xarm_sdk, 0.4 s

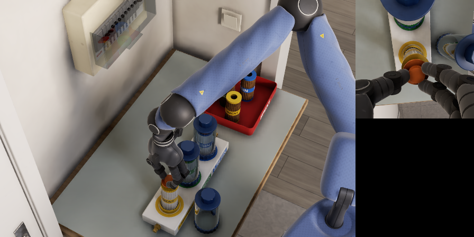R 513 185 1066, -4 -2 -100, -94 -34 5, 14, tips 0 -19 176, 15 20 178, -15 17 177. Camera -287 648 2472, 54 -34 -77, -55 -84 -1
arm.set_servo_cartesian([513.2, 185.0, 1066.1, 177.3, 0.0, -69.9])
arm.set_gripper_position(81)
arm.move_thumb(0.0, -18.7, 175.7)
arm.move_index(15.2, 19.8, 177.7)
arm.move_middle(-15.2, 16.7, 176.9)

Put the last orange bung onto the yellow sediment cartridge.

arm.set_servo_cartesian([512.9, 184.6, 1043.1, 177.4, -0.1, -70.0])
arm.set_gripper_position(2)
arm.move_thumb(0.0, 6.3, 163.6)
arm.move_index(15.2, -0.5, 170.1)
arm.move_middle(-15.2, -1.1, 169.7)
